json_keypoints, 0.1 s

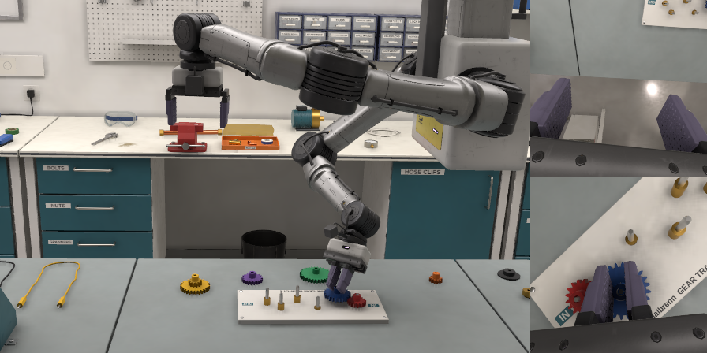R 295 77 55, 38 55 -74, 82 -57 0, 16. L 614 167 466, 0 0 -100, -99 12 0, 94. Camera 552 1506 746, -5 -96 -29, -100 5 2
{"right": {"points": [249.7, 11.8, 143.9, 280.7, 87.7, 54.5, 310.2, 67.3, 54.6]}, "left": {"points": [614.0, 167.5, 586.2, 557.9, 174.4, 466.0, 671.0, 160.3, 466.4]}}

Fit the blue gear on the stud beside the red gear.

{"right": {"points": [249.7, 11.7, 139.2, 287.3, 83.1, 49.8, 303.7, 71.7, 49.9]}}
